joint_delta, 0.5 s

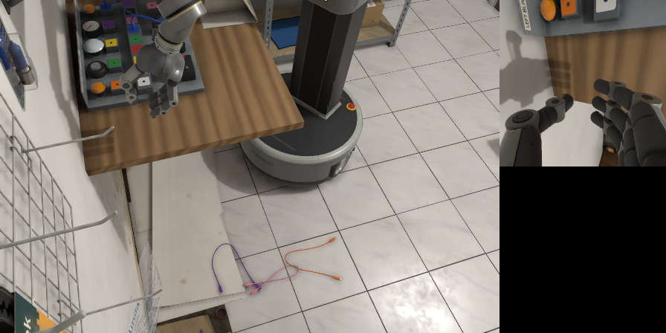R joints 7 48 23 71 -60 58 -127, 836 5 986, 37 -24 -90, -71 55 -44, 29, tips 0 -27 176, 30 25 178, 0 25 178, -30 26 178. Torso joints 753. Base. Camera 1264 695 1806, -45 -35 -82, -65 76 3

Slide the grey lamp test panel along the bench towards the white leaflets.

R524494481605479399548501t500500500i500499500m500500500r500500500 B500500500
